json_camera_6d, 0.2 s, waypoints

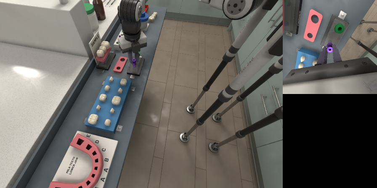R -36 -164 655, 0 54 84, 91 -35 22, 18. Base. Camera 1403, -1 -54 -84
{"arm": {"position": [-0.036, -0.164, 0.655], "rotation": [-0.408, -0.768, 0.493, 0.913, -0.346, 0.217], "gripper": 0.018}, "base": [0.000, 0.000, 0.000]}

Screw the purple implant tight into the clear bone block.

{"arm": {"position": [-0.036, -0.163, 0.656], "rotation": [0.111, -0.835, 0.539, 0.994, 0.094, -0.060], "gripper": 0.010}, "base": [0.000, 0.000, 0.000]}
